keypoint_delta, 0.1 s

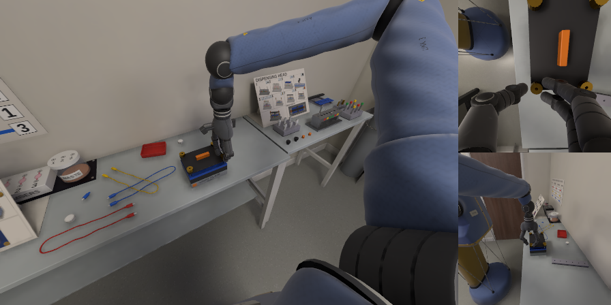R -25 467 517, 0 100 0, -41 0 91, 25, tips 0 -24 177, 15 23 178, -15 23 178. Base. Camera 591, 0 66 75, 100 0 0

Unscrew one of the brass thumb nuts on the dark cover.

R500503500496500509502500493t500505500i500495500m500495500 B500500500
